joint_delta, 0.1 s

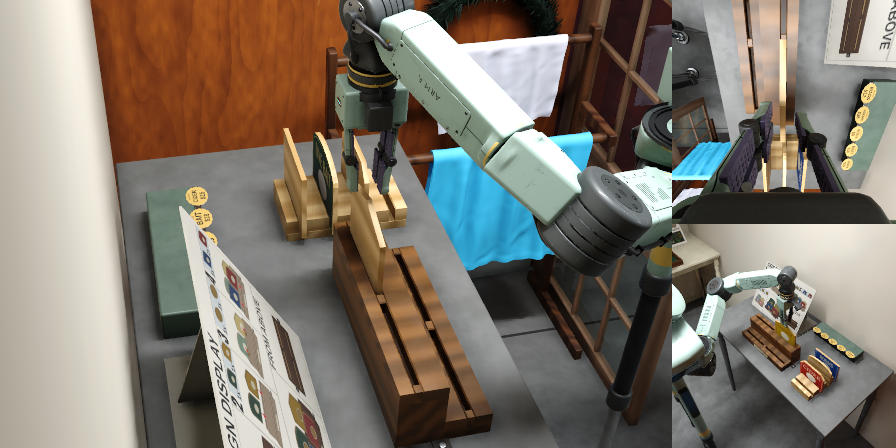R joints -46 112 65 99 63 110 27, 657 -71 237, 1 0 -100, 100 0 1, 26. Torso joints 582. Base. Camera 971 972 1006, -20 -76 -62, -97 23 2

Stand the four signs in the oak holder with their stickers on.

R562542501439478517482500
